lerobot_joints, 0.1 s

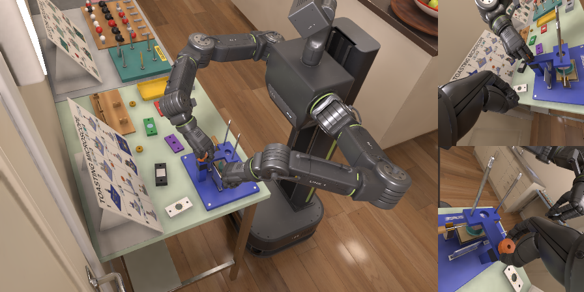R joints 102 3 -95 62 136 -75 -66, 493 111 147, 0 -1 -100, -50 86 0, 27, tips 13 19 105, 21 57 106, 6 58 105, -9 36 47, -18 35 43. L joints 135 73 -119 109 116 -64 -15, 472 280 201, 0 0 -100, -67 74 0, 0, tips 12 -35 104, 20 -42 105, 5 -42 105, -8 -35 51, -18 -34 46. Torso joints 609. Base. Camera 803 759 1046, -32 -56 -76, -90 43 6
{"right_j1.pos": 101.9, "right_j2.pos": 3.5, "right_j3.pos": -95.0, "right_j4.pos": 62.0, "right_j5.pos": 135.6, "right_j6.pos": -75.2, "right_j7.pos": -65.8, "right_grip.pos": 33, "right_thumb_x.pos": 13.3, "right_thumb_y.pos": 18.6, "right_thumb_z.pos": 104.7, "right_index_x.pos": 20.5, "right_index_y.pos": 57.3, "right_index_z.pos": 105.5, "right_middle_x.pos": 5.8, "right_middle_y.pos": 58.1, "right_middle_z.pos": 105.3, "right_ring_x.pos": -8.9, "right_ring_y.pos": 35.7, "right_ring_z.pos": 47.3, "right_little_x.pos": -18.4, "right_little_y.pos": 34.9, "right_little_z.pos": 42.6, "left_j1.pos": 135.1, "left_j2.pos": 72.7, "left_j3.pos": -118.8, "left_j4.pos": 108.8, "left_j5.pos": 115.7, "left_j6.pos": -63.7, "left_j7.pos": -15.4, "left_grip.pos": 0, "left_thumb_x.pos": 12.4, "left_thumb_y.pos": -35.3, "left_thumb_z.pos": 104.0, "left_index_x.pos": 19.7, "left_index_y.pos": -41.8, "left_index_z.pos": 105.2, "left_middle_x.pos": 4.9, "left_middle_y.pos": -41.6, "left_middle_z.pos": 104.7, "left_ring_x.pos": -8.4, "left_ring_y.pos": -34.7, "left_ring_z.pos": 50.9, "left_little_x.pos": -17.8, "left_little_y.pos": -33.9, "left_little_z.pos": 46.1, "t1.pos": 609.3, "forward.pos": 0.0, "left.pos": 0.0, "turn_left.pos": 0.0}

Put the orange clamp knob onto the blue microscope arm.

{"right_j1.pos": 104.2, "right_j2.pos": 7.7, "right_j3.pos": -97.5, "right_j4.pos": 70.4, "right_j5.pos": 133.9, "right_j6.pos": -65.2, "right_j7.pos": -53.7, "right_grip.pos": 15, "right_thumb_x.pos": 15.6, "right_thumb_y.pos": 38.3, "right_thumb_z.pos": 99.6, "right_index_x.pos": 19.1, "right_index_y.pos": 46.6, "right_index_z.pos": 102.6, "right_middle_x.pos": 5.1, "right_middle_y.pos": 48.8, "right_middle_z.pos": 101.6, "right_ring_x.pos": -9.1, "right_ring_y.pos": 36.0, "right_ring_z.pos": 47.2, "right_little_x.pos": -18.0, "right_little_y.pos": 34.5, "right_little_z.pos": 42.9, "left_j1.pos": 135.1, "left_j2.pos": 72.7, "left_j3.pos": -118.8, "left_j4.pos": 108.8, "left_j5.pos": 115.7, "left_j6.pos": -63.7, "left_j7.pos": -15.3, "left_grip.pos": 0, "left_thumb_x.pos": 12.7, "left_thumb_y.pos": -38.9, "left_thumb_z.pos": 102.8, "left_index_x.pos": 18.9, "left_index_y.pos": -39.1, "left_index_z.pos": 104.1, "left_middle_x.pos": 4.5, "left_middle_y.pos": -40.3, "left_middle_z.pos": 103.9, "left_ring_x.pos": -8.5, "left_ring_y.pos": -34.9, "left_ring_z.pos": 50.9, "left_little_x.pos": -17.4, "left_little_y.pos": -34.0, "left_little_z.pos": 46.1, "t1.pos": 609.6, "forward.pos": 0.0, "left.pos": 0.0, "turn_left.pos": 0.0}
